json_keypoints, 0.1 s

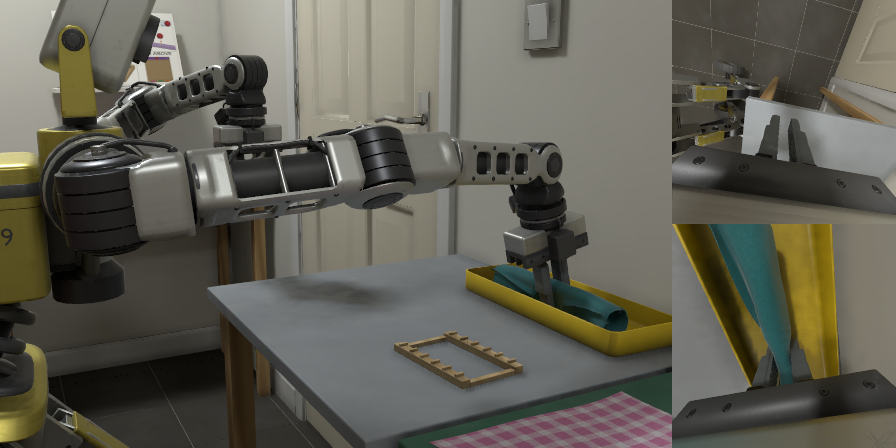R 675 -152 24, 23 1 -97, 97 1 23, 17. L 325 242 151, 0 0 -100, 100 3 0, 14. Base. Camera -8 -978 347, 37 91 -20, 93 -38 -1
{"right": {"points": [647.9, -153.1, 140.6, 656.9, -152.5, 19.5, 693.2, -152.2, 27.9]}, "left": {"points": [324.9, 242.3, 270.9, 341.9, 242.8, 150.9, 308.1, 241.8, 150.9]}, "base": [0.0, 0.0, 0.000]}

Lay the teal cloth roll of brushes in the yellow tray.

{"right": {"points": [647.9, -153.1, 140.4, 646.7, -152.6, 17.0, 703.4, -152.2, 30.1]}, "left": {"points": [324.8, 242.4, 270.9, 341.8, 242.9, 150.9, 308.0, 241.9, 150.9]}, "base": [-0.1, 0.0, 0.000]}
